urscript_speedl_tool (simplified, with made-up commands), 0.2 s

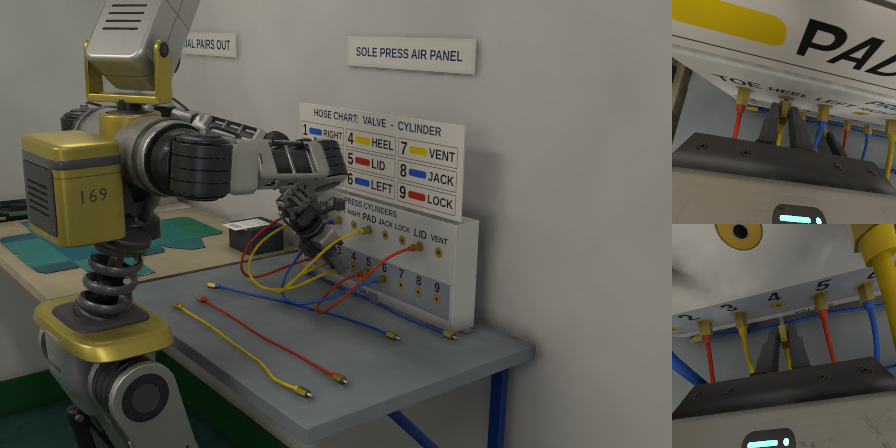R 5 546 1718, 46 82 35, 61 0 -79, 15. L -43 443 1822, 46 82 35, 60 1 -80, 15. Base. Camera 617, 0 25 97, 100 -1 0

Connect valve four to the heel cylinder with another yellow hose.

right: speedl(in_tool([0.038, -0.001, 0.023, 0.04, 0.00, -0.01]), a=5)
right: rq_move(255)
left: speedl(in_tool([0.000, 0.000, 0.000, 0.00, 0.00, 0.00]), a=5)
left: rq_move(255)
set_base([0.000, 0.000, 0.00])
